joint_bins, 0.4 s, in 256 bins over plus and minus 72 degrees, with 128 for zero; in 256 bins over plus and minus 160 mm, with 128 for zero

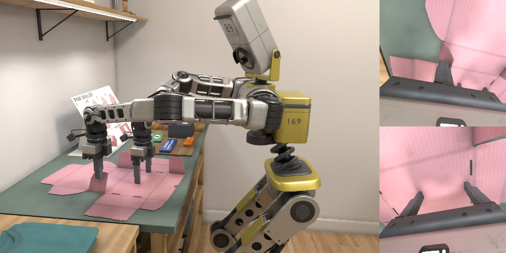R joints 99 -5 -119 69 111 -66 77, 463 59 15, 1 0 -100, -18 -98 0, 100. L joints 96 20 -111 53 106 -79 20, 589 181 60, 0 0 -100, -19 -98 0, 0. Torso joints 300. Base. Camera 220 1199 499, 6 -97 -25, -100 -6 1

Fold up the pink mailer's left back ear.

128 128 128 128 128 128 128 231 124 123 125 128 128 134 133 0 128 128 128 128
